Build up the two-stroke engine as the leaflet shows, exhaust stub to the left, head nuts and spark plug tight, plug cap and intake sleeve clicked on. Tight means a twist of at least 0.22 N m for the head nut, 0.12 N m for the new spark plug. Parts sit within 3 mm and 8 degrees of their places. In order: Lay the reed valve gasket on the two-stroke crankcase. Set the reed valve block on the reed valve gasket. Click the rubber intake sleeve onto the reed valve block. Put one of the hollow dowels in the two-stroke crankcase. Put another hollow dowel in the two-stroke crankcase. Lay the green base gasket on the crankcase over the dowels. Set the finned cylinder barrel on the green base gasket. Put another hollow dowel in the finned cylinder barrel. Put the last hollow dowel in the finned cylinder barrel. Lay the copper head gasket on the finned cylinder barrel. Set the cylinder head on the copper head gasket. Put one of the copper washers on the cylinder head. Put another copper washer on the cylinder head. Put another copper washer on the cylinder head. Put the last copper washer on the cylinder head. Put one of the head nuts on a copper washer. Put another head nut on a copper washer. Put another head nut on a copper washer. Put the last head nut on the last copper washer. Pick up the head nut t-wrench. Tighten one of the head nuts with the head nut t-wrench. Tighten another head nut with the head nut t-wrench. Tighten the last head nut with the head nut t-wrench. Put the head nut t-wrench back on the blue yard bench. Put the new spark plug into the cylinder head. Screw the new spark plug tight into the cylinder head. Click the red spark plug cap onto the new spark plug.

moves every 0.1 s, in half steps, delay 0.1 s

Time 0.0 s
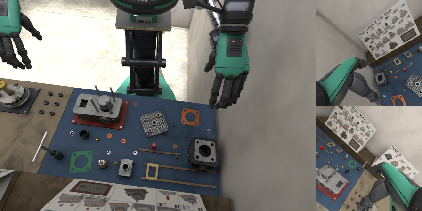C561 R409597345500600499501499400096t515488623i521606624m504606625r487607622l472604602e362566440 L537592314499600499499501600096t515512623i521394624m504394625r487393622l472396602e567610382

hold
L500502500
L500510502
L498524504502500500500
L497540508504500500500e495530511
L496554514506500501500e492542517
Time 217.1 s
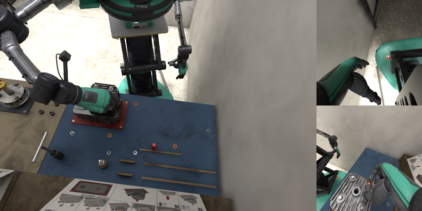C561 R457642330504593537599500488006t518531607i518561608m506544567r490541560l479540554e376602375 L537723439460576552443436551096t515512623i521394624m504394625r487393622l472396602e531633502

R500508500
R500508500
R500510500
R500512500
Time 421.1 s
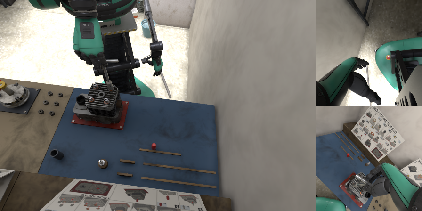C561 R459606344498599515510515402002t515536625i524553625m506553626r490540561l479540555e372546357 L497723443456576548439436546096t515512623i521394624m504394625r487393622l472396602e485633505

R500486500t500506498r500501499
R500470500500502500500
R500458500500508500500
R498454498500514500500
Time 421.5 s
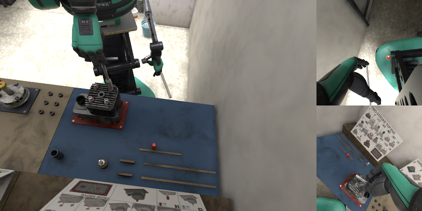C561 R459601344499599515508515401002t515536625i524553625m506553626r490541560l479540554e372545358 L497723443456576548439436546096t515512623i521394624m504394625r487393622l472396602e485633505

R493466491500518500500t500507498m500496498r499501499
R484480484500520500500l500500499e497488510
R473492472500524500500t501508498i499496499m499495498r500501498
R464500463500528500500l500501498
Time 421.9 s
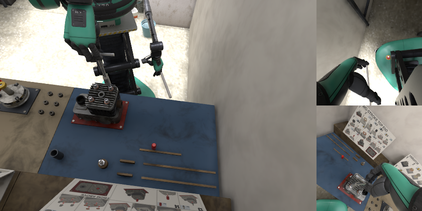C561 R456596341501599515493515401002t515536624i524553625m507553626r490542559l478540554e372543359 L497723443456576548439436546096t515512623i521394624m504394625r487393622l472396602e485633505

R457504456500532500500
R454506452500536500500
R452506450500538502500
R452506450500538502500e488504502
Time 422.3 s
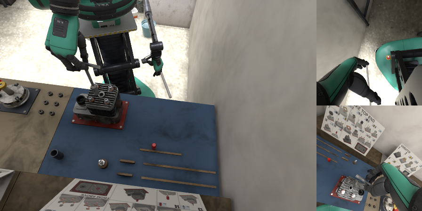C561 R447597331505599515468515406002t515536625i524553626m506553626r490542558l478541552e368545359 L497723443456576548439436546096t515512623i521394624m504394625r487393622l472396602e485633505

R452506450500538500500e488504502
R452506450500536500500e490506501
R452506450500536502500
R452506450498538502500
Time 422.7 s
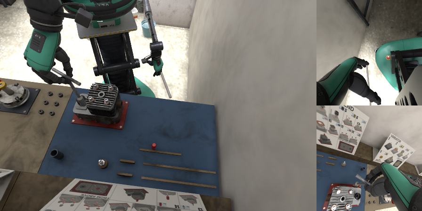C561 R437599319508599513444516419002t515536625i524553626m506553626r490542558l478541552e365547359 L497723443456576548439436546096t515512623i521394624m504394625r487393622l472396602e485633505

R454504450498538502500
R454506450500538500500
R452506450500538500500
R452506452498536502500
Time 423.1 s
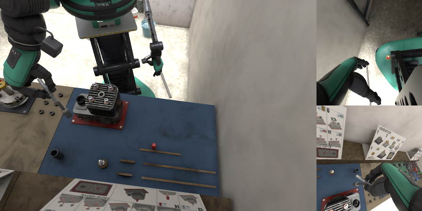C561 R427601308512599510423516438002t515536625i524553626m506553626r490542558l478541552e364549358 L497723443456576548439436546096t515512623i521394624m504394625r487393622l472396602e485633505

R452506452500536502500e504502497
R454506450500538500500
R454506450498538500500
R454510452498536502500
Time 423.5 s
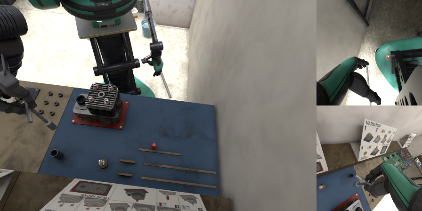C561 R416602298514599507409516461002t515536625i524553626m506553626r490542558l478541552e366551357 L497723443456576548439436546096t515512623i521394624m504394625r487393622l472396602e485633505

R459520457500536502500t500508497r499500499
R464534463500536500500
R471550472500534500500
R478562479498532502500e512524485
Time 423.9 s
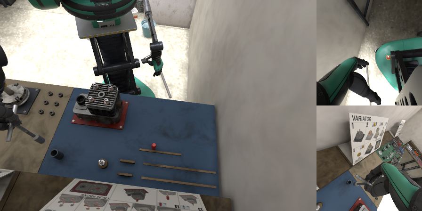C561 R409610289515599503402515486002t515536624i524553626m506553626r490542557l478541552e368555353 L497723443456576548439436546096t515512623i521394624m504394625r487393622l472396602e485633505

R487574488498530502500e514524486
R495578495500526500500
R498570500500520500500
R500556502500514500500
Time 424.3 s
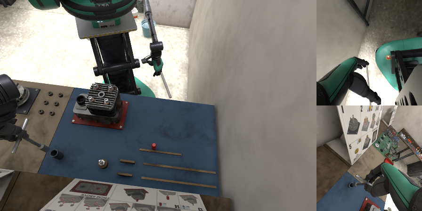C561 R407626287515599500401515505002t515536624i524553626m506553626r490542557l478541552e371561350 L497723443456576548439436546096t515512623i521394624m504394625r487393622l472396602e485633505

R500540502498510500500
R500526502498508500500
R500512502500504500500
hold
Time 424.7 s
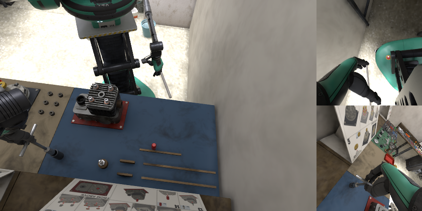C561 R407633287515599499402515511001t515536624i524553626m506553626r490542557l478541552e372564349 L497723443456576548439436546096t515512623i521394624m504394625r487393622l472396602e485633505

hold
hold
hold
hold
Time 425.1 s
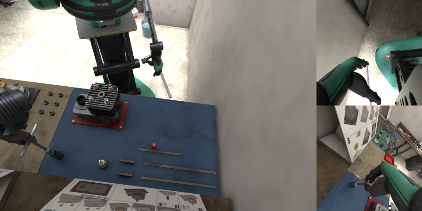C561 R407633287515599499402515511001t515536624i524553626m506553626r490542557l478541552e372564349 L497723443456576548439436546096t515512623i521394624m504394625r487393622l472396602e485633505

hold
hold
hold
R500500500
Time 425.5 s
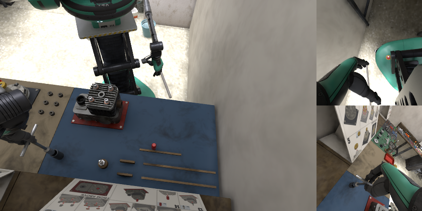C561 R407632287515599499402515511001t515536624i524553626m506553626r490542557l478541552e372564349 L497723443456576548439436546096t515512623i521394624m504394625r487393622l472396602e485633505

R502502500
hold
R500500500
R500500500
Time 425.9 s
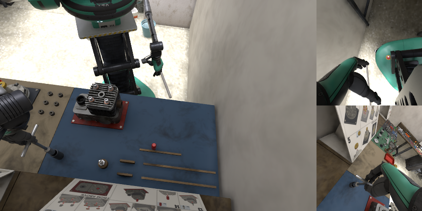C561 R407633287515599499402515511001t515536624i524553626m506553626r490542557l478541552e372565349 L497723443456576548439436546096t515512623i521394624m504394625r487393622l472396602e485633505

hold
hold
hold
hold
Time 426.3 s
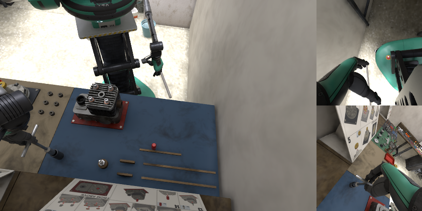C561 R407633287515599499402515511001t515536624i524553626m506553626r490542557l478541552e372565349 L497723443456576548439436546096t515512623i521394624m504394625r487393622l472396602e485633505

hold
hold
R502498500500502500500
hold
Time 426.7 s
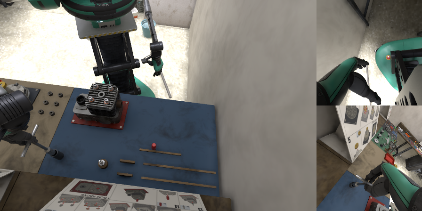C561 R407633287515599499402515511001t515536624i524553626m506553626r490542557l478541552e372565349 L497723443456576548439436546096t515512623i521394624m504394625r487393622l472396602e485633505

R502500500500502500500
hold
Rt499507498
R502500502
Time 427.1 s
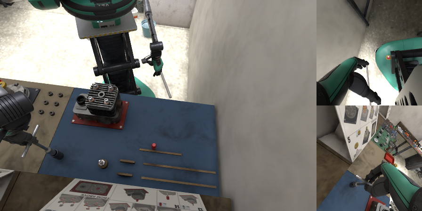C561 R407634287515599499402515512001t515536624i524553626m506553626r490542557l478541552e372565348 L497723443456576548439436546096t515512623i521394624m504394625r487393622l472396602e485633505

R502502502
R500504500
hold
R500502500
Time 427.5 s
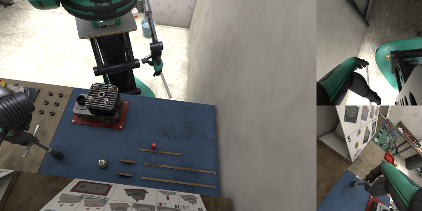C561 R407634287515599499402515512002t514536624i524553626m506553626r490542557l478541552e373566348 L497723443456576548439436546096t515512623i521394624m504394625r487393622l472396602e485633505

R500504502
R500506502
R500506500
R500506500
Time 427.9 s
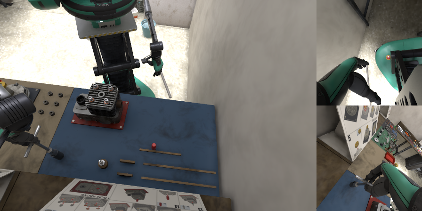C561 R407636287515599499402515512002t514536624i524553626m506553626r490542557l478541552e373566348 L497723443456576548439436546096t515512623i521394624m504394625r487393622l472396602e485633505

R498508500
R498510500
R498510500
R498510502e504498499
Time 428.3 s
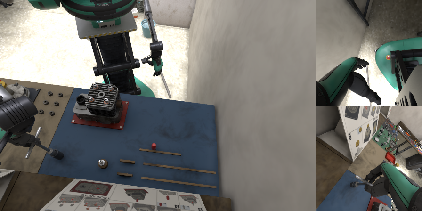C561 R407638287515599499402515512002t514536624i524553626m506553626r490542557l478541552e373567348 L497723443456576548439436546096t515512623i521394624m504394625r487393622l472396602e485633505

R498510502
R500508500
R500508500
R500510500
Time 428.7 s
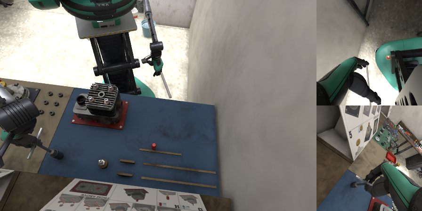C561 R407641287515599499402515512002t514536624i524553626m506553626r490542557l478541552e373567348 L497723443456576548439436546096t515512623i521394624m504394625r487393622l472396602e485633505

R500510502t501508498m500495497
R500510502
R500508500
R500508500
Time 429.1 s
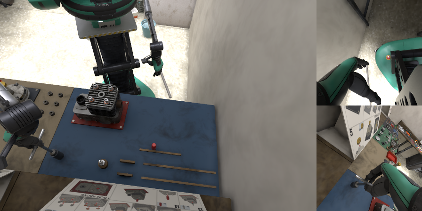C561 R407643287515599499402515512001t515536624i524553626m506552626r490542557l478541552e373569347 L497723443456576548439436546096t515512623i521394624m504394625r487393622l472396602e485633505

R500510500
R500510502
R500510502
R500510500
